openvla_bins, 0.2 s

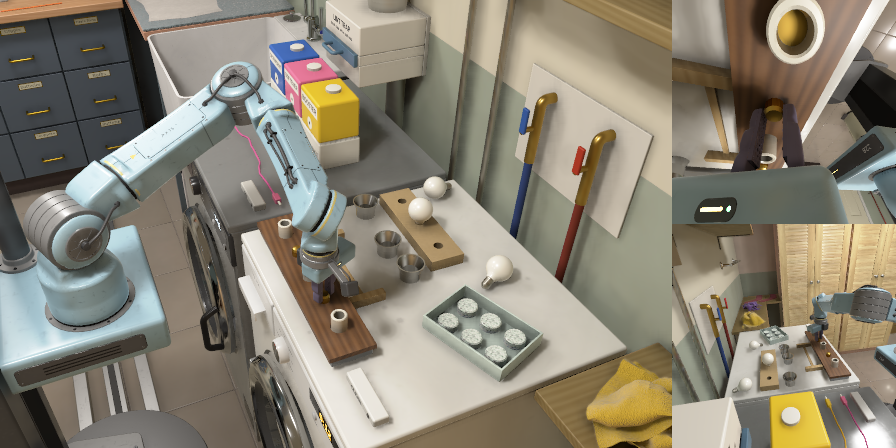R -30 131 1187, -1 79 61, -67 45 -59, 20. Base. Camera 883, 0 -79 -61

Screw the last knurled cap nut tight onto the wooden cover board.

126 126 130 128 197 180 41 128 128 128
